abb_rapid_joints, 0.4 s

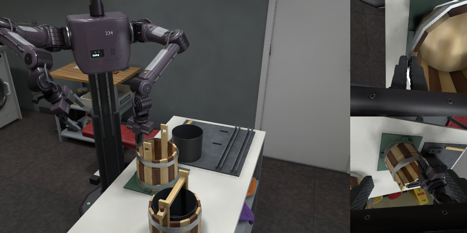R joints 117 42 -127 81 -58 55 73, 537 -187 1216, -18 54 -82, -86 32 40, 110. L joints 93 17 -121 84 -56 13 115, 479 58 1001, -10 -10 -99, 69 71 -14, 5. Torso joints 921. Base. Camera 1727 -248 1778, -83 32 -45, 37 93 -1
T_ROB_R: MoveAbsJ [117.3,41.5,-127.4,81.3,-57.8,54.6,72.8], vmax, fine, tool0;
T_ROB_R: g_MoveTo 110.0;
T_ROB_L: MoveAbsJ [92.8,17.2,-121.3,84.4,-56.4,12.8,114.6], vmax, fine, tool0;
T_ROB_L: g_MoveTo 5.1;
Set_torso [920.8];
Set_base [0.0,0.0,0.0];

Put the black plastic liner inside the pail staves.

T_ROB_R: MoveAbsJ [117.3,41.4,-127.4,81.2,-57.8,54.6,72.8], vmax, fine, tool0;
T_ROB_L: MoveAbsJ [93.2,17.3,-121.1,84.8,-56.8,12.5,114.9], vmax, fine, tool0;
T_ROB_L: g_MoveTo 13.8;
Set_base [0.0,0.1,0.0];
